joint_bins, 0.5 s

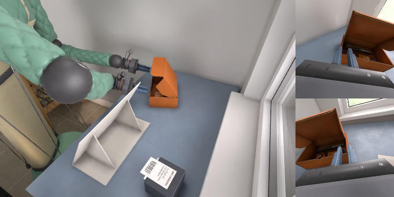R joints 59 25 -120 100 -22 -91 124, 687 -55 117, 95 -12 -28, -12 -99 -1, 18. L joints -6 17 -22 103 -35 -25 51, 713 167 119, 96 -10 -28, -10 -100 1, 18. Torso joints 925. Base. Camera 695 -821 700, 1 77 -64, 100 -4 -4

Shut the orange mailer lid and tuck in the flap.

128 128 128 130 128 128 125 55 129 132 125 130 133 125 127 48 128 128 128 128
